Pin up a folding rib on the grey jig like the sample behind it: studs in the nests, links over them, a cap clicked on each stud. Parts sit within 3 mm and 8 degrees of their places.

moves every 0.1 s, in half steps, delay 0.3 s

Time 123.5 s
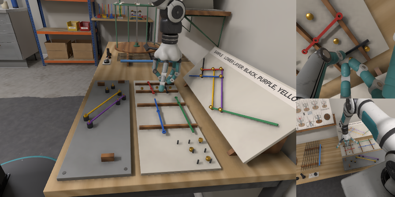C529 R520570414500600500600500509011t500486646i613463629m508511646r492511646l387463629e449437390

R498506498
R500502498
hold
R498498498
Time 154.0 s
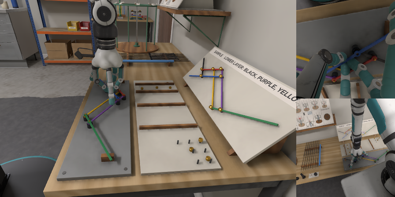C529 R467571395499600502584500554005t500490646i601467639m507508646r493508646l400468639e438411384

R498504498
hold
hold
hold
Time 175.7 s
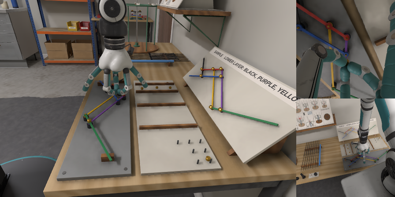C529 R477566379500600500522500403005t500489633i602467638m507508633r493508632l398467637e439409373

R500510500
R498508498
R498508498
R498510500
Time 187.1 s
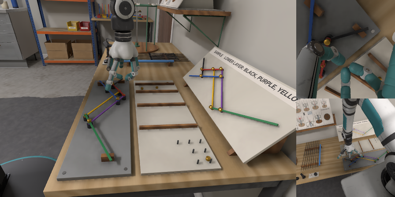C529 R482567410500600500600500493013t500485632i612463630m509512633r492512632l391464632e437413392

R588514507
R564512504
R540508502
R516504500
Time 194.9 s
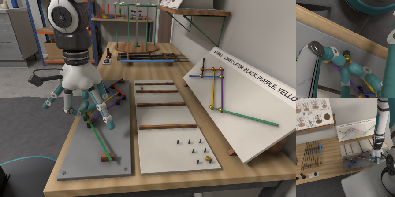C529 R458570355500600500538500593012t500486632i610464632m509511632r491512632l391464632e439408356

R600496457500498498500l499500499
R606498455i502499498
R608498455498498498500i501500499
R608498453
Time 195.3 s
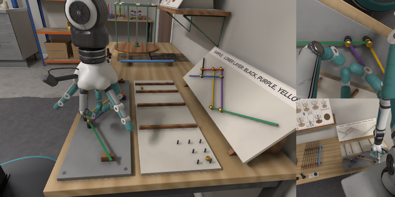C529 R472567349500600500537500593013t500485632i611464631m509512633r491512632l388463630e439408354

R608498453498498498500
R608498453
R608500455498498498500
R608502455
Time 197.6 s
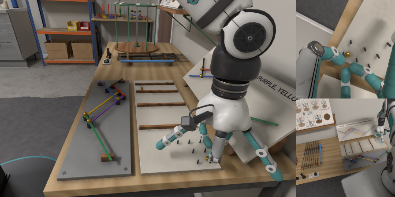C529 R539571321503600497534502594013t500485632i612464629m509512633r491512632l388463629e454453342

R498494502502494500500
R498504502502492500500
R498512500502490500500
R496512500502492500500
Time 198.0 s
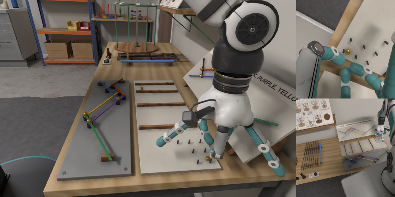C529 R539568321503600498532501595013t500485632i612464629m509512633r491512632l388463629e453451342

R496508500502494500500
hold
hold
hold
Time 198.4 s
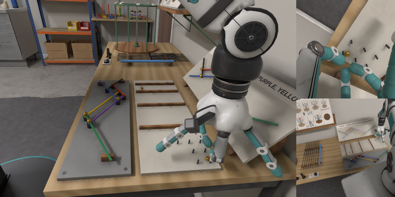C529 R539571321502600500526500597013t500485632i612464629m509512633r491512632l388463629e453453342

R500508488
R502518478
R500522482
R500516494
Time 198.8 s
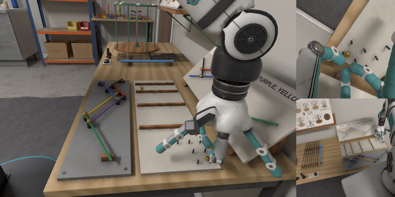C529 R539571321502600500525500597013t500485632i612464629m509512633r491512632l388463629e453454341

R498510502
R496506502
R492502504
R488500504
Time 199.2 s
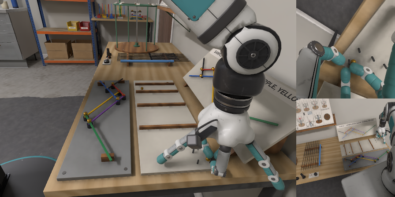C529 R539576317502600500525499597013t500485632i612464629m509512633r491512632l388463629e453460340

R490494504
R496486504
R498476514
R496472524
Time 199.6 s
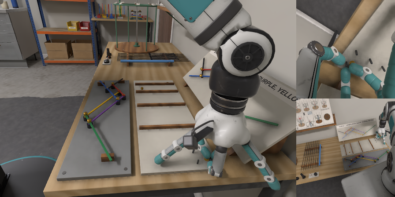C529 R538577318502600500525499597013t500485632i612464629m508512632r491512632l388463629e453459340

R496476518
R496486506
hold
hold
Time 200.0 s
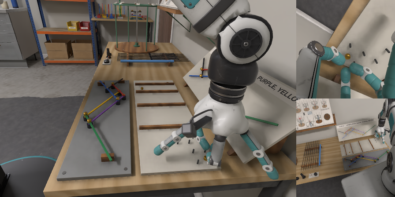C529 R537572321502600500525500597013t500485632i612464629m509512633r491512632l388463629e453453341

R496510500500500502500
R494522500500500504500
R494526500500500504500
R496518500
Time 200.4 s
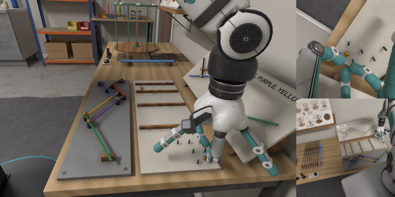C529 R537571322502600500525500597013t500485632i612464629m509512633r491512632l388463629e453452342

R498512500
R498506500
R498502500
hold
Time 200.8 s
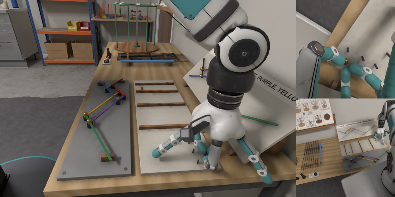C529 R537577321500600500525500597013t500485632i612464629m509512633r491512632l388463629e454457342

Rt500501500m499498500r501499500
Rt500505500m497496500r503496500
Rm497496500
Rt500505500m497496500r503496500
Rt500501500m499499499r501500500
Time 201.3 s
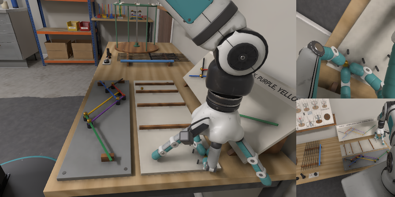C529 R537578321500600500525500597013t500485632i612464629m509512633r491512632l388463629e454459342

Rt500502498i498501502m498498497r502498498l502501502
Ri496501504l505502505
Rt500503498i495502505m498497498r502497498l506502505
Rl505501504
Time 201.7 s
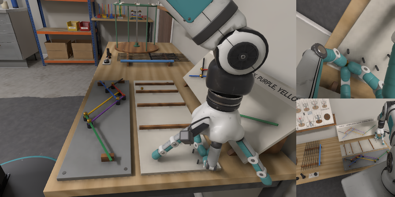C529 R537577321500600500525500597006t500489633i612464629m507509634r493509634l388463629e454458342

hold
Rr502498498l504501503
R498498500
R498486500
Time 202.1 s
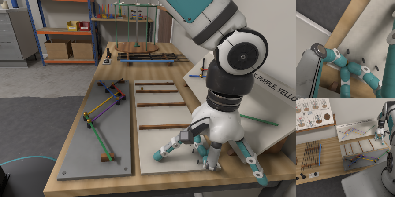C529 R537577321500600500525500597005t500489633i608465634m507508633r493509633l393465635e454459342

R498470502
R494452504
R484442508500498500500
R460444520500490500500
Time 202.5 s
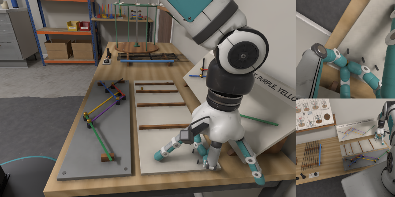C529 R537577321500600500525500597005t500490633i607466635m507508633r493508633l397466637e454458342

R436454534500484500500m496499498l501501501
R416470549500480500500
R402486563500474502500
R391496571500470502500
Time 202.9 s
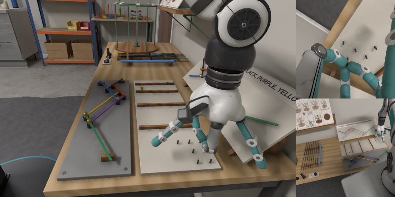C529 R533566323500600500522500598005t500490633i607466635m507508633r493508633l397466637e452443343

R391498579500468502500
R395498585502466502500
R403500587502464502500
R415500587500464502500
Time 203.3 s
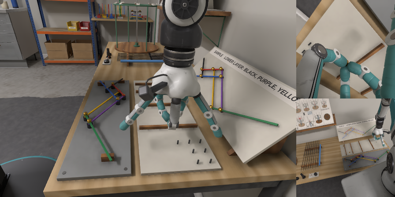C529 R513562336501600499503501600005t500490633i607466635m507508633r493508633l398467638e446422348

R429498589500464500500
R441500592500464500500
R453504592502464502500
R467508590502466502500
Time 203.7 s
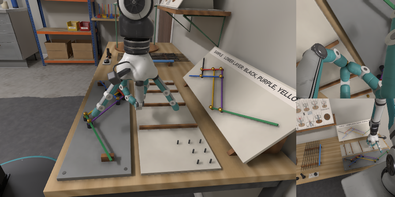C529 R492562355500600500477500597005t500490633i607466635m506508633r493509633l398467638e441411358

R477514586500468500500
R487514572500474500500
R496512550502482500500
R500506528502488500500
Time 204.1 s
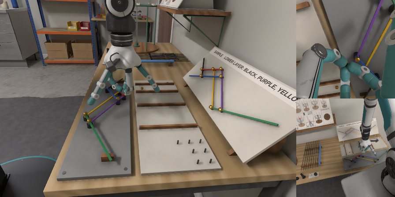C529 R482563375500600500452500587005t500490633i607466635m506508633r493509633l398467638e439408371

R498502510
hold
hold
hold
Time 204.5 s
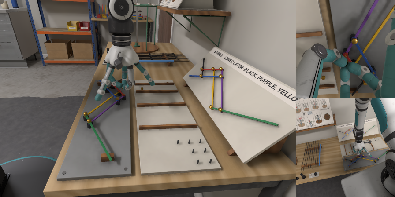C529 R481566387500600500439501579005t500490633i607466635m506508633r493509633l398467638e439411378

hold
hold
R500500496
hold
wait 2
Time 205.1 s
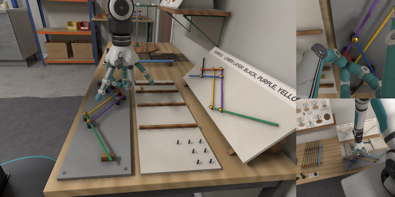C529 R481566388500600500438500579005t500490633i607466635m506508633r493509633l398467638e439411378

R498508498
R498518498
R498520500
R500516500
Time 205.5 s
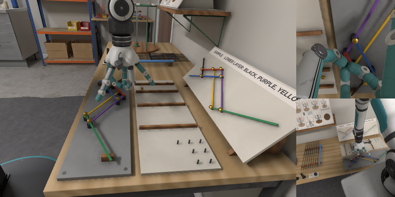C529 R481566387500600500438500579005t500490633i607466635m506508633r493509633l398467638e440411378

R498510498
R498508498
R498510498
R498512498
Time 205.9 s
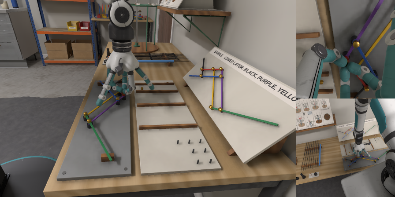C529 R481571387500600500438500579005t500490633i607466635m506508633r493509633l398467638e442414379

R498514498
R500516500
R498516500i499500500m498498499
hold
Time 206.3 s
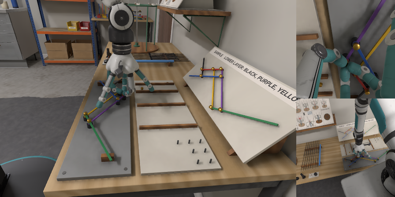C529 R481572387500600500438500579005t500490632i607466635m506508632r492509632l398467638e442415379

hold
R498514498
R498510498
R498500498
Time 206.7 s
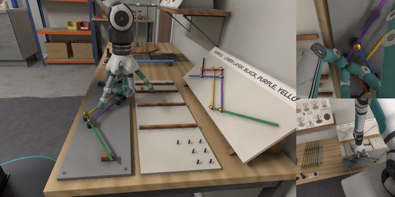C529 R481573387501600500438500579005t500490631i603467638m507508631r493509632l398467638e443416379

R498494498t500501500i503499498m499499500r502499500
Rt500500499i501500499m500500499r500500499
Rt500499499i501500500
Rm500501499r499501499
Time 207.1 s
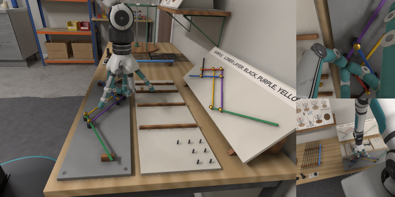C529 R481572387500600500438500579005t500490632i602467639m507508632r493509632l398467638e443416379

Rt500498500i499500501m501501500
Rt500497500i502499498m502503500r499503500l497499498
Rt500497501i506498495m502503501r499502501l493498495
Ri507497494r499502501l492497493
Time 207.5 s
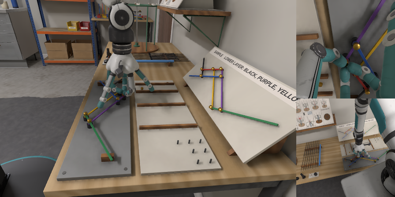C529 R481572387500600500438500579007t500489631i602467638m507509631r492509631l398467638e442415379

R498496500t500498501i508497493l494498494
R498492500l495498496
R500488500
R502484500500498500500i502499498l498499498
